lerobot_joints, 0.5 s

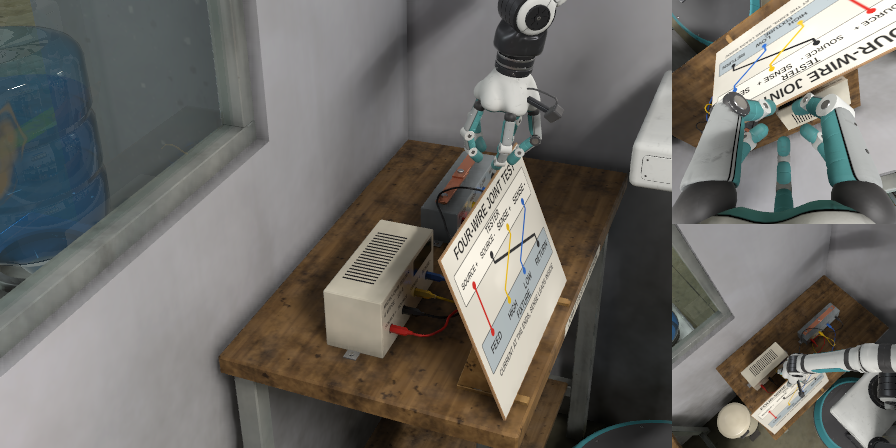R joints -37 1 135 -7 36 34, 382 221 344, 15 3 -99, 98 14 16, 43, tips 0 -29 146, 28 -9 147, 18 24 146, -17 24 146, -28 -9 146. Torso joints 835. Base. Camera -12 1611 1069, 38 -77 -51, -91 -42 -5
{"j1.pos": -36.9, "j2.pos": 0.7, "j3.pos": 134.9, "j4.pos": -6.9, "j5.pos": 36.5, "j6.pos": 34.0, "grip.pos": 27, "thumb_x.pos": 0.0, "thumb_y.pos": -29.2, "thumb_z.pos": 146.5, "index_x.pos": 27.5, "index_y.pos": -8.7, "index_z.pos": 146.7, "middle_x.pos": 17.5, "middle_y.pos": 23.6, "middle_z.pos": 146.2, "ring_x.pos": -17.5, "ring_y.pos": 23.6, "ring_z.pos": 146.1, "little_x.pos": -27.7, "little_y.pos": -9.4, "little_z.pos": 146.4, "t1.pos": 834.7, "forward.pos": 0.0, "left.pos": 0.0, "turn_left.pos": 0.0}

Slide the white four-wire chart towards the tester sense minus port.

{"j1.pos": -40.3, "j2.pos": 9.8, "j3.pos": 126.2, "j4.pos": -0.6, "j5.pos": 43.3, "j6.pos": 39.6, "grip.pos": 27, "thumb_x.pos": 0.0, "thumb_y.pos": -29.1, "thumb_z.pos": 146.4, "index_x.pos": 27.8, "index_y.pos": -8.7, "index_z.pos": 146.5, "middle_x.pos": 17.3, "middle_y.pos": 24.2, "middle_z.pos": 146.3, "ring_x.pos": -17.6, "ring_y.pos": 23.6, "ring_z.pos": 146.1, "little_x.pos": -28.2, "little_y.pos": -9.5, "little_z.pos": 146.4, "t1.pos": 834.7, "forward.pos": 0.1, "left.pos": 0.0, "turn_left.pos": 0.0}
